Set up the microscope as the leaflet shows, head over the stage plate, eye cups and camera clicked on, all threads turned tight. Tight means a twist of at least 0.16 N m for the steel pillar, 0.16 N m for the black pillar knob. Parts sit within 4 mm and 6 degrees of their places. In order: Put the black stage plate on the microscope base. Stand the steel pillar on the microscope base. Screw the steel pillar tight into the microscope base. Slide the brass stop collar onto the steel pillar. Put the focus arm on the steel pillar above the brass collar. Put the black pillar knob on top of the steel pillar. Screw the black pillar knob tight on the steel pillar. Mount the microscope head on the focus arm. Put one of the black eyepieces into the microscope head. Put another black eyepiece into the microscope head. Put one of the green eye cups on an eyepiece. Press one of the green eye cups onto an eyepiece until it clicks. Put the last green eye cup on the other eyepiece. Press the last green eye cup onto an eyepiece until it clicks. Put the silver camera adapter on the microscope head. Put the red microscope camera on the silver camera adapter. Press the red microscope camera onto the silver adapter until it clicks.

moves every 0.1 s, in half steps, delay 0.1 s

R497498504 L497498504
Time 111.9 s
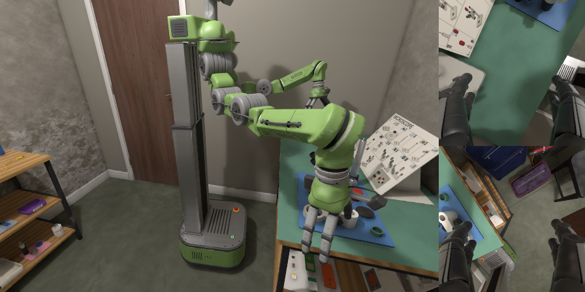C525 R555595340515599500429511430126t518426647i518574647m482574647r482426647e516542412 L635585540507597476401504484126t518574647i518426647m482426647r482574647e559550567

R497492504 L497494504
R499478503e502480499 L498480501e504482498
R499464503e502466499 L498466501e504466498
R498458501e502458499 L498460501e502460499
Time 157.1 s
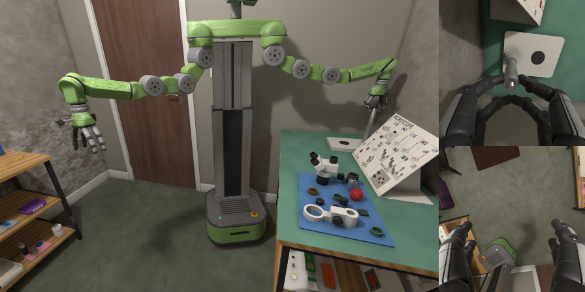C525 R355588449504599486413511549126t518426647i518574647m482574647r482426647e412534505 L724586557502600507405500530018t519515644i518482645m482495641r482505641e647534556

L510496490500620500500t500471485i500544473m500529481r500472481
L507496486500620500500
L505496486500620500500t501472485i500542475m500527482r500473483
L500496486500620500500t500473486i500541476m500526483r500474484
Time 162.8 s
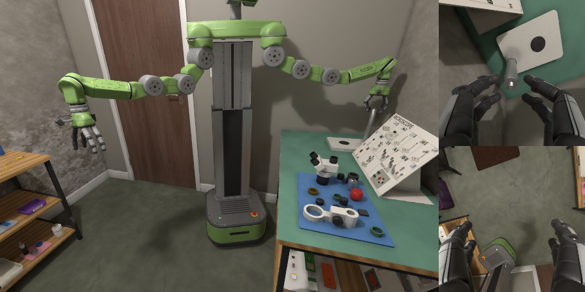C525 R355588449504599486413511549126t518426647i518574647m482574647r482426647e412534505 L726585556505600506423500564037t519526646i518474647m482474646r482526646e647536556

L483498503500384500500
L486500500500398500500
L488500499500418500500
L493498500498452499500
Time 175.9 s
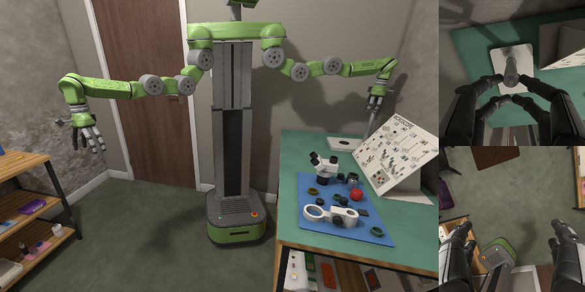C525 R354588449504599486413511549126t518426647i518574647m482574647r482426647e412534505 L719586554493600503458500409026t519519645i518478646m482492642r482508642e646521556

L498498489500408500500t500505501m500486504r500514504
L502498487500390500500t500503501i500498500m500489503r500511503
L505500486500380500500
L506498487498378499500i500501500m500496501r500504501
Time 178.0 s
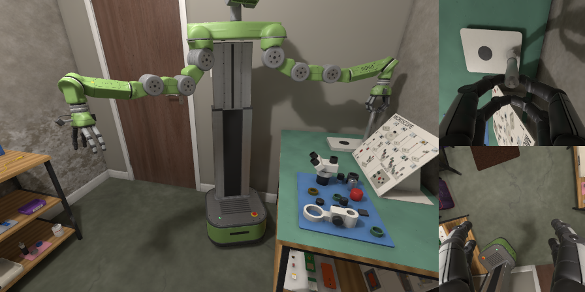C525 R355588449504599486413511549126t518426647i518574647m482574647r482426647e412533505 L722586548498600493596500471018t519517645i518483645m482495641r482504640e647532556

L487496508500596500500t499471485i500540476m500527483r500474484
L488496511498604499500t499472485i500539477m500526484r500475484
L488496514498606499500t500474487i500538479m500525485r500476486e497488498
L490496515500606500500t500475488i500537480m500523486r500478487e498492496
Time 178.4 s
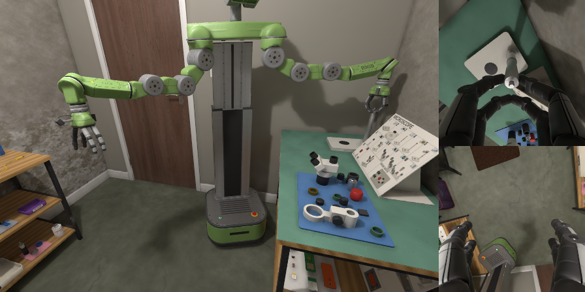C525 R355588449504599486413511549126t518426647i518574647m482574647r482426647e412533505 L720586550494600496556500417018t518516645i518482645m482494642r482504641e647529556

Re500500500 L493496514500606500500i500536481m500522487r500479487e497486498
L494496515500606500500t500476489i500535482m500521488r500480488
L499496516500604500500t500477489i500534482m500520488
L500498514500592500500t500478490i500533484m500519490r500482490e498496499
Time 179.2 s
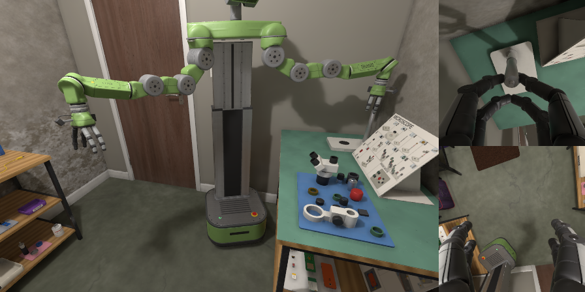C525 R355587449504599486413510549126t518426647i518574647m482574647r482426647e412534505 L719586555494600504445500417019t520516646i518482646m482494642r482504641e646525556

Li500529486r500486492
Lt499486494i500522490m500512494r500489494
Lt500495498i500508497m500504498r500496498
Lt500501500i500499500m500499500r500501500
L496498502m500499500
Lt500502500i500499500m500499500r500501500
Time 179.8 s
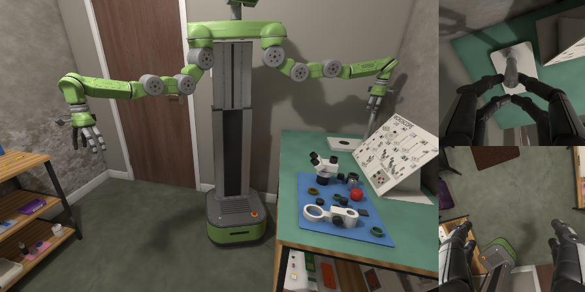C525 R355588449504599486413510549126t518426647i518574647m482574647r482426647e412534505 L719586554494600504444500417021t519517646i518480646m482493643r482506642e646525556

Lt500503500i500499500m500498500r500502500
L499498502500496500500t500506500i500496500m500492501r500508501
L497498498500472500500t500510501i500490500m500484503r500517503
L496498495500444500500t499508501i500492500m500484503r500518504
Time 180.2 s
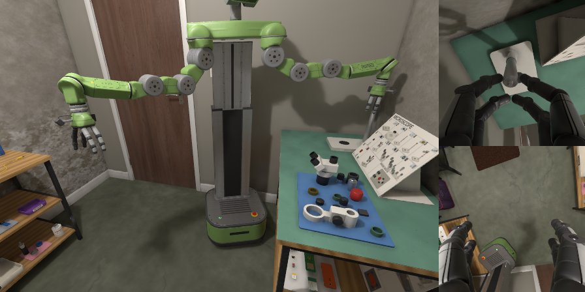C525 R354588449504599486413511549126t518426647i518574647m482574647r482426647e412534505 L719586554494600504444500417028t519521646i518477647m482490643r482509642e646525556

L497500491500416500500i500496500m500488502r500514503
L498498489500400500500i500501500m500493501
L499500487500392500500
L502498487500394500500i500501500
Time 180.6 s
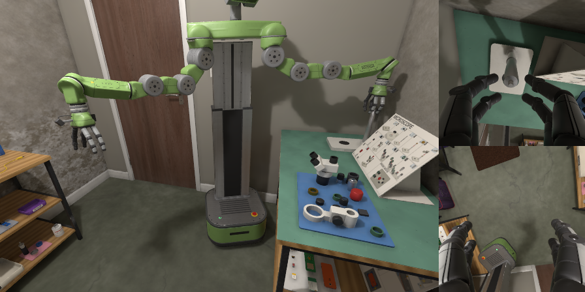C525 R354588449504599486413511549126t518426647i518574647m482574647r482426647e412534505 L719586552493600501495500400043t518528647i518470647m482474646r482527646e647527556

L505498489498406499500r500501501
L506498492501426496500
L503506499509456487500r500501500
L501508503520484475500
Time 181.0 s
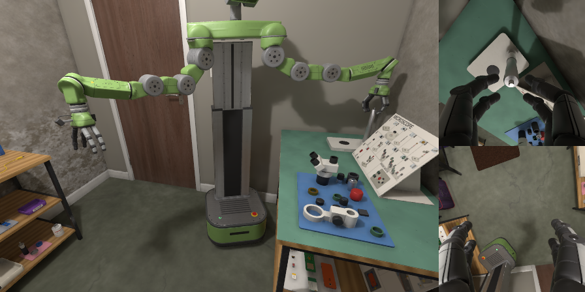C525 R355588449504599486413511549126t518426647i518574647m482574647r482426647e412534505 L720585549494600496553500415042t518529647i518471647m482472646r482528647e646531556

L498512503528498466500
L499512502533500459500
L501512503539500454500
L503512507543500452500
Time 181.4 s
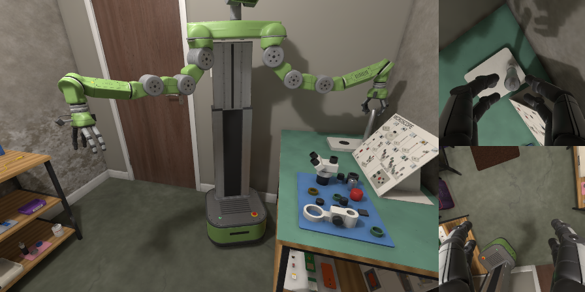C525 R355588449504599486413510549126t518426647i518574647m482574647r482426647e412534505 L721588550517598513564499423042t518529647i518471647m482472646r482529647e637548551

L503512507544502450500
L504512505541502451500
L502510504540500452500
L504506505537500457500
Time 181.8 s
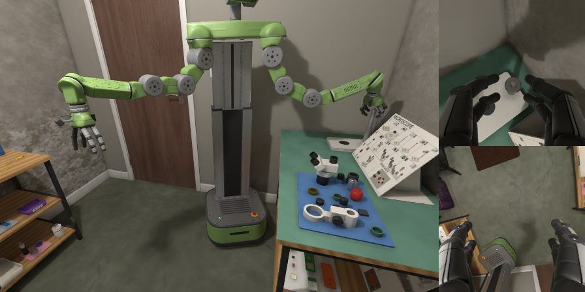C525 R354588449504599486413511549126t518426647i518574647m482574647r482426647e412534505 L722590552548578539564499423042t518529647i518471647m482472646r482529647e621565546

L503506502525500471500
L502502501511502488500
hold
hold
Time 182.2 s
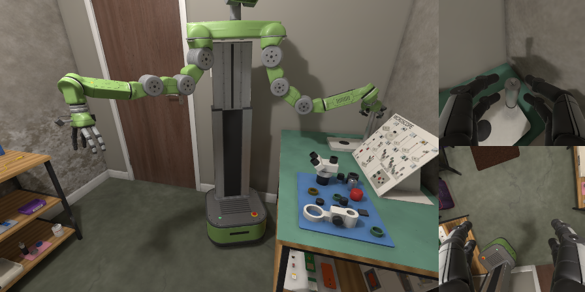C525 R354588449504599486413511549126t518426647i518574647m482574647r482426647e412534505 L723590552562559551564499423042t518529647i518471647m482472646r482529647e613572544

hold
hold
L502500501
hold
L502500501
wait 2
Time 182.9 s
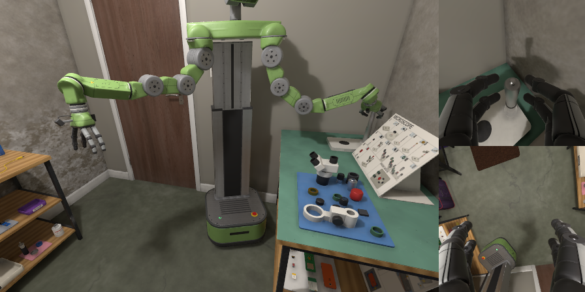C525 R354588449504599486413511549126t518426647i518574647m482574647r482426647e412534505 L723590552563559551563500423042t518529647i518471647m482472646r482529647e613572544

hold
Lt500494500i500506500m500505501r500494500
Lt500488500i500511500m500510501r500489500
Lt500487500i500512500m500512500r500488500
Lt500494500i500511500m500508500r500489500
Lt500495500i500506500m500506500r500495500
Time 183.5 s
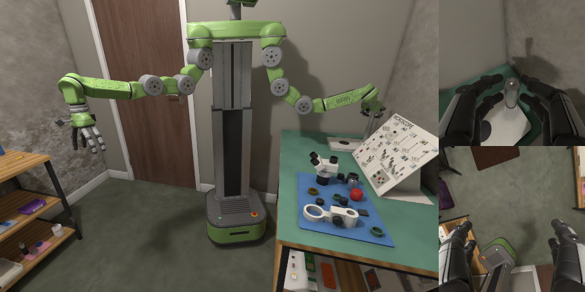C525 R354588449504599486413511549126t518426647i518574647m482574647r482426647e412534505 L723590552563559551563500423022t518518647i518480647m482480647r482520647e613572544

Lt500497499i500503499m500505499r500496499
Lt500491496i500510495m500514494r500487494
Lt500491495i500512494m500516493r500485493
Lt500493497i500508496m500513494r500488495
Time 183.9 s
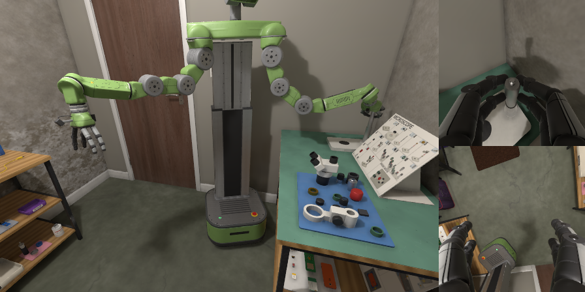C525 R354588449504599486413511549126t518426647i518574647m482574647r482426647e412534505 L723590552563559551563500423009t518513646i518487645m482483647r482516646e613572544

Lt500492497i500511496m500517494r500485494
L499498502501510498500t500489495i500515493m500521491r500480491
L498500503501520498500t500488495i500516493m500522491r500479491
L498500503500530500500
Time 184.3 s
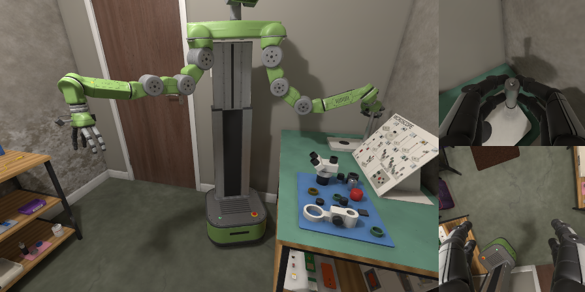C525 R354588449504599486413511549126t518426647i518574647m482574647r482426647e412534505 L723590552565559548560500420007t519512645i518488645m482484646r482516646e613573545

L498500503500534500500t500487494i500517491m500523489r500477489
L498500503500538500500t499486494i500518491m500525489r500475488
L498498503501538498500t499486493i500519490m500525489r500473487
L498498503501540498500m500524490
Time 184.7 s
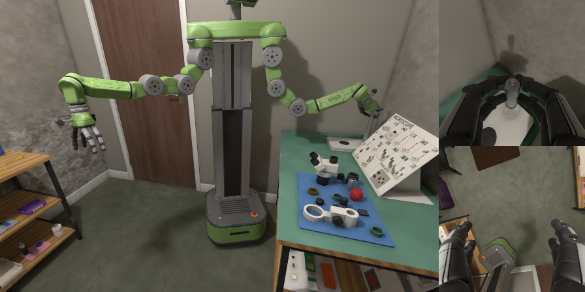C525 R354588449504599486413511549126t518426647i518574647m482574647r482426647e412534505 L723590552574560532539500408005t519511646i518490644m482485645r482517646e607577550

L498498503499538497500t499487493i500517492m500522491r500475489
L498498503501534496500r500476489
L499498502501528496500i500516492m500520492
L497498501501518496500t499488494i500515493m500519493r500477490
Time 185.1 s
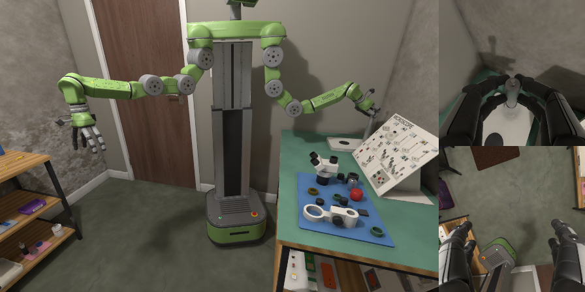C525 R354588449504599486413511549126t518426647i518574647m482574647r482426647e412534505 L723590552579560513516500401006t520511646i518489645m482486644r482517646e603579554

Lr500476489
hold
Lm500518494
Lt500507500i500495499m500499499r500498498
Lt500518499i500492498m500491498r500510499
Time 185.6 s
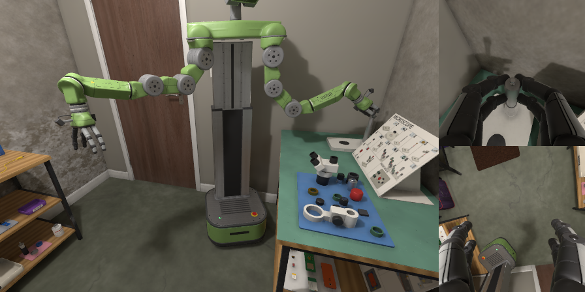C525 R355588449504599486413511549126t518426647i518574647m482574647r482426647e412534505 L723590552580560509512500401006t520511646i518489645m482486644r482516646e602580556

L500498500t500515498i500492498m500492498r500509498
Lt500518499i500492498m500492498r500511500
L501500503500500500500t500505501i500491498m500487500r500510501
Lt500500502i500487501m500491502r500505502
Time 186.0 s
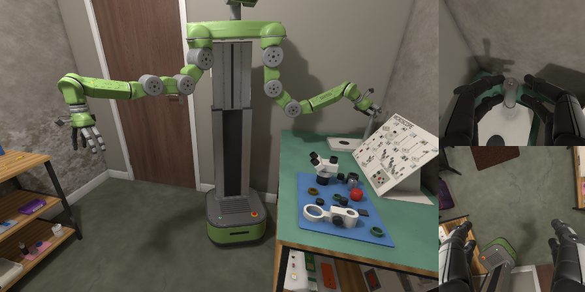C525 R354588449504599486413511549126t518426647i518574647m482574647r482426647e412534505 L723590552581559509511500401033t519529644i518480643m482478642r482525645e601580556

Li500492503m500495503
Lt499498501i500497503m500500503
Li500501502
hold
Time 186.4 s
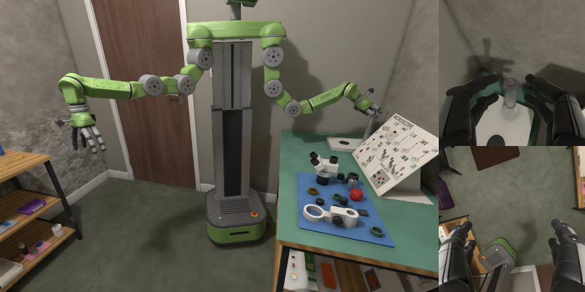C525 R354588449504599486413511549126t518426647i518574647m482574647r482426647e412534505 L723590552580559509511500401043t519529647i518470646m482470646r482530646e601580556

Li500501501m500501501
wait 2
L501502503500490500500
L502502501500480500500
L501502498500472500500
L501500498500466500500
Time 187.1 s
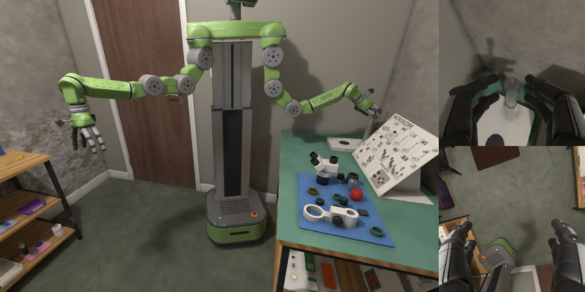C525 R354588449504599486413511549126t518426647i518574647m482574647r482426647e412534505 L723590552580559512515500401042t519529647i518471646m482470646r482530646e602580555

L503498499500462500500
L503500499500462500500
L503500499500462500500
L503500499500462500500
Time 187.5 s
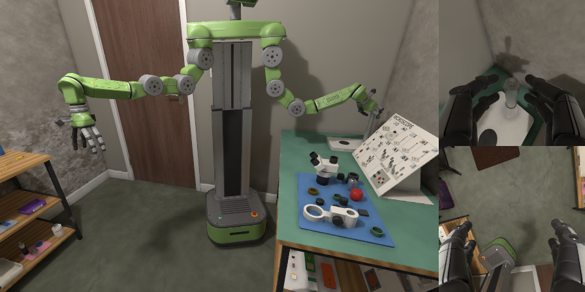C525 R354588449504599486413511549126t518426647i518574647m482574647r482426647e412534505 L723590552574559534542500409042t519529647i518471646m482471646r482530647e606577550

L501498498500468500500
L501498498500474500500
L502498501500484500500
L501498503
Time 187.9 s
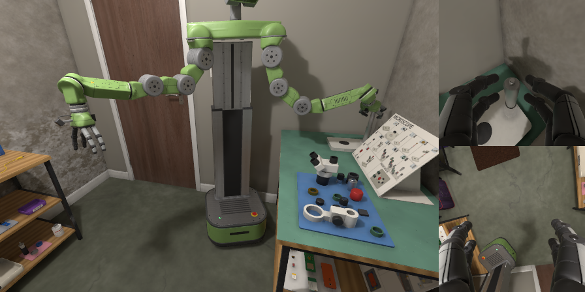C525 R354588449504599486413511549126t518426647i518574647m482574647r482426647e412534505 L723590552564558550561500421042t519529647i518471646m482471646r482530647e612573545

hold
hold
Lt500497500i500502500m500502500r500497500
Lt500492500i500508500m500508500r500492500
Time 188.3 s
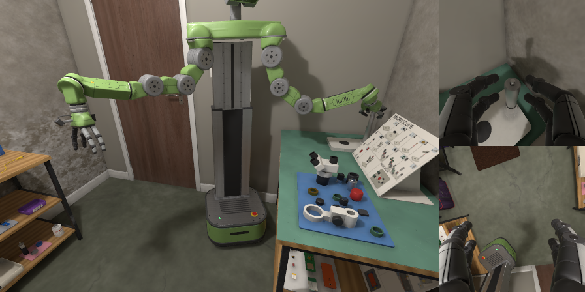C525 R354588449504599486413511549126t518426647i518574647m482574647r482426647e412534505 L723590552563558551564500423042t519529647i518471646m482471646r482530647e613572544

Lt500488500i500511500m500512500r500488500
Lt500488500i500511500m500512500r500488500
Lt500495500i500510500m500510500r500490500
Lt500496500i500505500m500505500r500495500
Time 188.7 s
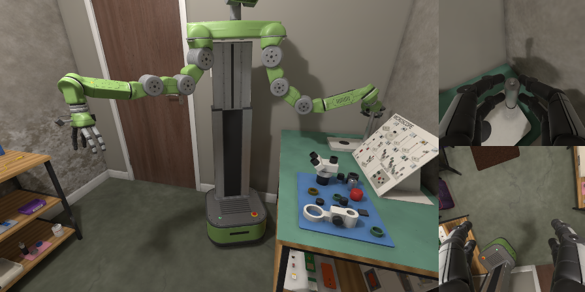C525 R354588449504599486413511549126t518426647i518574647m482574647r482426647e412534505 L723590552563558551563500423018t519516647i518482646m482482647r482518647e613572544

Lt500499500i500501500m500502499r500498499
Lt500494498i500506497m500509496r500491496
Lt500489495i500514493m500518492r500482492
L501500503500502500500t500485493i500520490m500524489r500476489
L499500502500510500500t500488494i500516492m500522490r500478490
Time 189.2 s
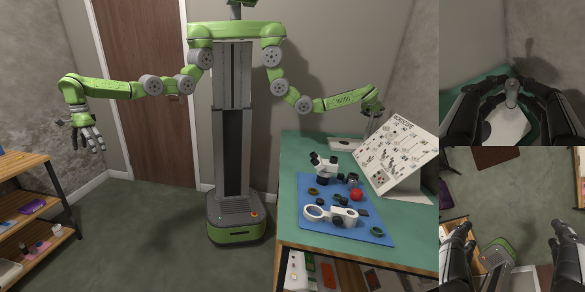C525 R354588449504599486413511549126t518426647i518574647m482574647r482426647e412534505 L723590552563559551563500423008t519512646i518488645m482484646r482516646e613572544

L498500503500520500500t500490496i500513495m500520492r500480492
L498500503500530500500m500521492r500479492
L498500503500536500500t499489495i500515493m500522491r500477490
L498500503500538500500t499487493i500518491m500524489r500474488
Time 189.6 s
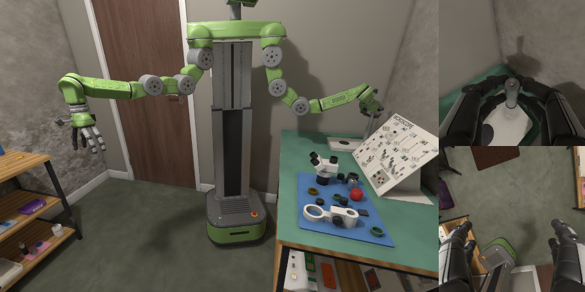C525 R354588449504599486413511549126t518426647i518574647m482574647r482426647e412534505 L723590552569559541551500414007t519511646i518489645m482485645r482517646e610575547

L499500504499538497500t499486493i500519491
L499498502501534496500r500473487
L499498502501528496500i500517492m500522492r500474488
L499498502502518497500
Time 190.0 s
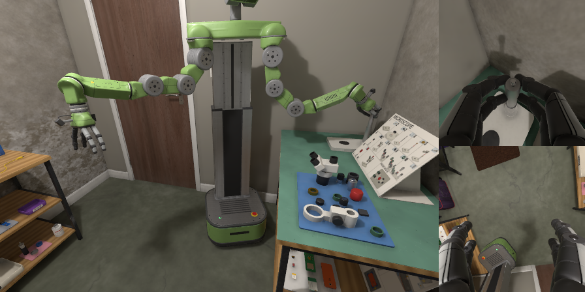C525 R354588449504599486413511549126t518426647i518574647m482574647r482426647e412534505 L723590552576560525531500405005t519511646i518490644m482486644r482517647e604578552

L498498499t499487493i500515492m500520493r500475488
hold
Lt499488494i500515493m500518494r500476489
L500498500499504497500
L500498500499510497500
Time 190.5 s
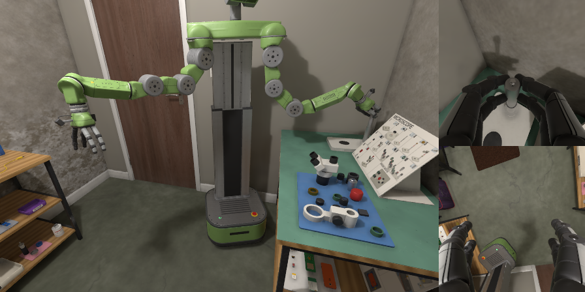C525 R354588449504599486413511549126t518426647i518574647m482574647r482426647e412534505 L723590552578560520524500403006t519511646i518489645m482486644r482517646e603578553

L499498502499516497500
L499498502501520496500
L499498502501524496500m501517495
L499498502501524496500
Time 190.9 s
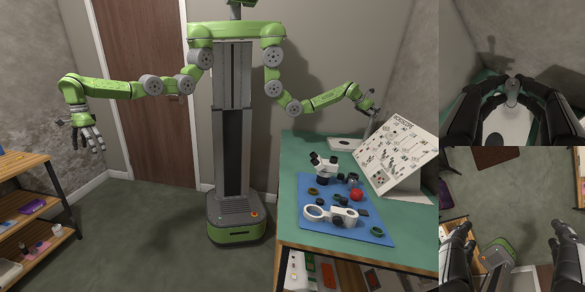C525 R354588449504599486413511549126t518426647i518574647m482574647r482426647e412534505 L723590552579560514517500402006t519511646i518489645m482486644r482516646e602579555

L500498500499520497500i501515492m501517495r501477489
L500498500499512497500
hold
Li501516492m501517495r501479491
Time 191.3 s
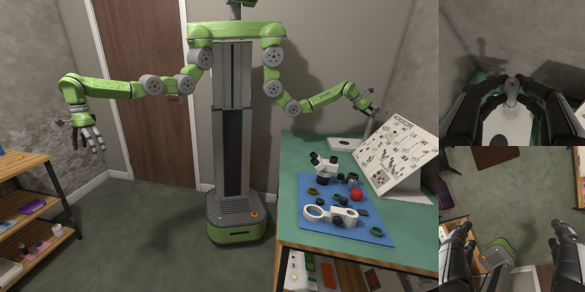C525 R354588449504599486413511549126t518426647i518574647m482574647r482426647e412534505 L723590552580560503504500400007t520511646i518488645m482486644r482515646e601579557

Li501517492m501517495r501478491
Lt500506500i500497499m500499499r500499498
Lt500518499i500492498m500491498r500509498
L502500501t500515498i500492498m500492498r500508498
Lt500518499i500492498m500492498r500510499
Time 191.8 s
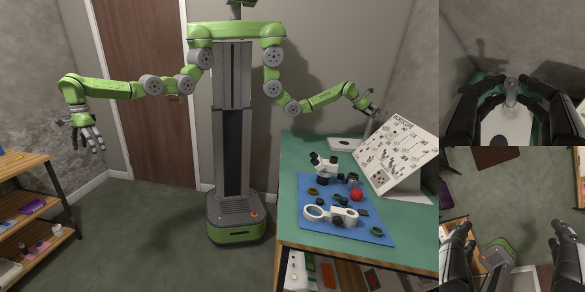C525 R354588449504599486413511549126t518426647i518574647m482574647r482426647e412534505 L723590552580560502503500400024t519522645i518482644m482481643r482518644e601579557

Lt500505501i500488500m500487500r500511501
Li500489502m500491503r500508502
Lt499497502i500494503m500496504r500504503
L501500503t499498501
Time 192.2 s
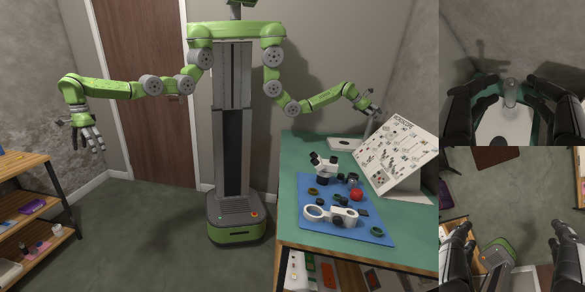C525 R354588449504599486413511549126t518426647i518574647m482574647r482426647e412534505 L723590552581559502502500400044t519531646i518470645m482469644r482530645e601580557

Li500501501
hold
hold
L502500501500492500500
L502500501500482500500
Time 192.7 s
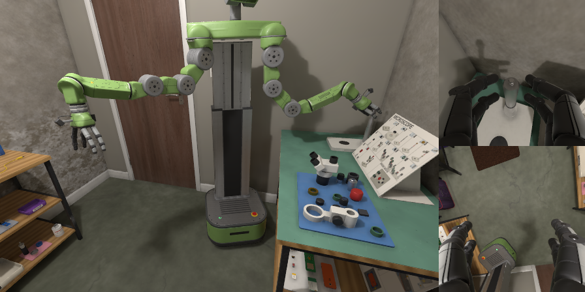C525 R354588449504599486413511549126t518426647i518574647m482574647r482426647e412534505 L723590552581559502503500400043t519529647i518470646m482470646r482530647e601580557

L500500500500472500500
L501500498500468500500
L501500498500466500500
L503500499500466500500
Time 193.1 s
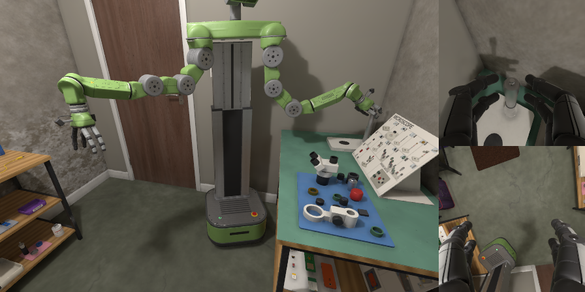C525 R354588449504599486413511549126t518426647i518574647m482574647r482426647e412534505 L723590552579559516519500402043t519529647i518471646m482470646r482530647e602579554

L503498499500464500500
L503500499500464500500
L501500498500466500500
L500500500500466500500
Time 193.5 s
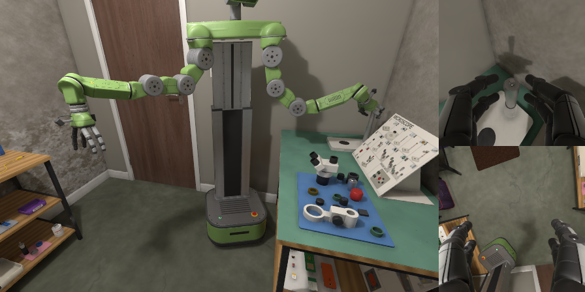C525 R354588449504599486413511549126t518426647i518574647m482574647r482426647e412534505 L723590552572559537546499411043t519529647i518471646m482470646r482530647e607576550

L502498501500470500500
L503498499502476501500
L502500501502486501500
hold
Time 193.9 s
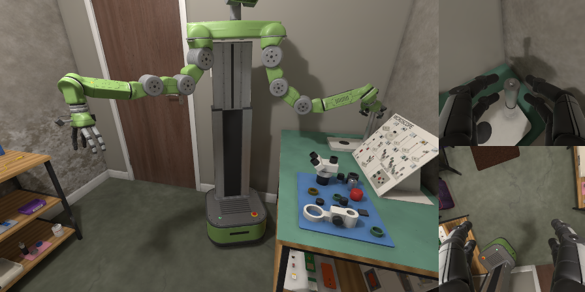C525 R354588449504599486413511549126t518426647i518574647m482574647r482426647e412534505 L723590552564559549561500421043t519529647i518471646m482470646r482530647e612573545

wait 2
Lt500494500i500505500m500505500r500494500
Lt500489500i500511500m500511500r500489500
Lt500488500i500511500m500511500r500488500
Lt500490500i500511500m500511500r500488500
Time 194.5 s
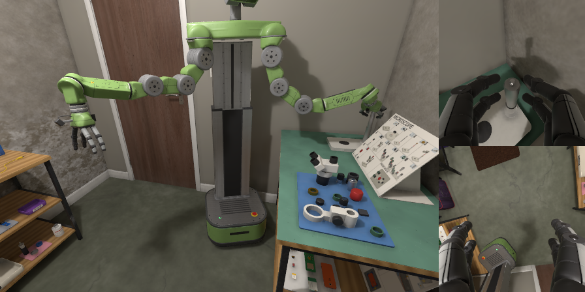C525 R354588449504599486413511549126t518426647i518574647m482574647r482426647e412534505 L723590552563558551563500422033t519523647i518475646m482475646r482525647e613572544

Lt500495500i500504500m500504500r500495500
Lt500497500i500504500m500499500r500499500
Lt500498499i500503499m500504499r500494498
Lt500492496i500512495m500514495r500485494
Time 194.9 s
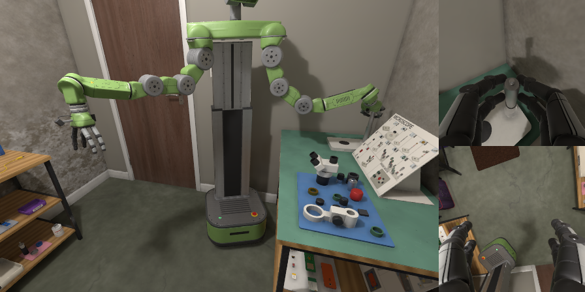C525 R354588449504599486413511549126t518426647i518574647m482574647r482426647e412534505 L723590552563558551563500422014t519514647i518484646m482481647r482518647e613572544

Lt500485493i500521491m500524490r500475489
Li500520490m500524489r500475488
L498500503500510500500t500490495i500514493m500521491r500478490
L498500503500520500500t500491496i500513494m500520492r500479491
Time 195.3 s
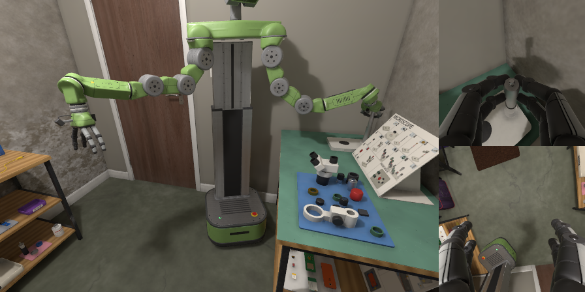C525 R354588449504599486413511549126t518426647i518574647m482574647r482426647e412534505 L723590552563559551562500422006t519510645i518489645m482483646r482516646e613572544

L498500503498530499500t500490496i500514494m500521492r500478491
L497500505498536499500t499488494i500517492m500523490r500475488
L497500505501540498500t499487493i500519490m500525489r500472486
L498500503501538498500t499486493
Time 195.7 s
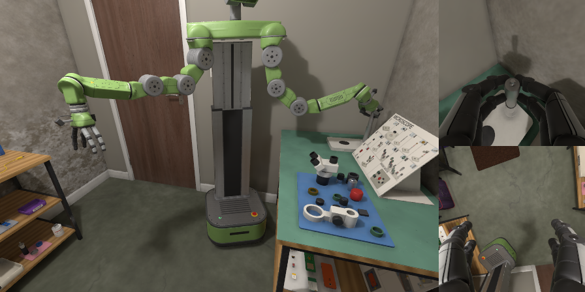C525 R354588449504599486413511549126t518426647i518574647m482574647r482426647e412534505 L723590552572560535544500410006t519511645i518489645m482485645r482516647e608575549

L498498503501534498500i500517491m500522491r500473487
L497498501502528497500i500517492m500521492
L497498501501518496500
hold
